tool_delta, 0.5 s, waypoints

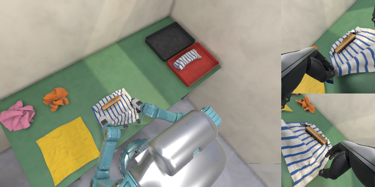R 98 1052 342, 0 100 1, -60 -1 80, 46, tips 15 15 124, 22 75 126, 4 78 125. L -89 1032 220, 0 100 0, 62 0 -78, 0, tips 15 -32 123, 21 -44 123, 4 -44 124. Base. Camera 1939, 12 91 39, 99 -13 0

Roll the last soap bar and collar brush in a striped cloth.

R504486526499500505505t500498500i500504499m500502500 L500500500500500500501t500495499i500503499m500500500 B500500500
